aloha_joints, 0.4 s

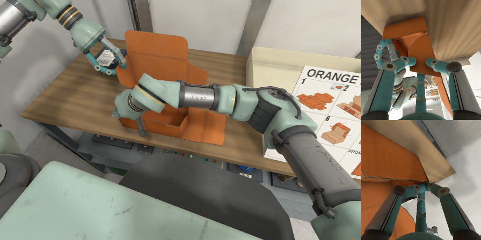R joints 74 -13 -88 96 -149 70 166, 351 329 923, 14 68 -72, -36 72 60, 1, tips 0 3 140, 3 11 148, -10 7 149. L joints 71 72 -53 95 -100 112 13, 449 358 1031, 5 -57 -82, 93 33 -17, 26, tips 0 21 146, 19 -10 147, -18 -10 147. Torso joints 341. Base. Head 19 55. Camera 92 26 1364, 54 18 -82, 32 -95 0
[1.244, 1.250, -0.933, 1.659, -1.744, 1.949, 0.224, 0.18, 0.000, 0.021, 0.146, 0.019, -0.010, 0.147, -0.018, -0.010, 0.147, 1.286, -0.231, -1.538, 1.684, -2.595, 1.230, 2.895, 0.01, 0.000, 0.003, 0.140, 0.003, 0.011, 0.148, -0.010, 0.007, 0.149, 0.341, 0.000, 0.000, 0.000, 0.325, 0.966]

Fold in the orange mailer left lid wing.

[1.225, 1.234, -0.912, 1.695, -1.751, 1.934, 0.594, 0.18, 0.000, 0.021, 0.147, 0.017, -0.012, 0.147, -0.018, -0.011, 0.147, 1.279, -0.234, -1.550, 1.670, -2.593, 1.230, 2.891, 0.00, 0.000, -0.002, 0.144, -0.004, -0.002, 0.141, 0.004, -0.002, 0.142, 0.341, 0.000, 0.000, 0.000, 0.324, 0.965]
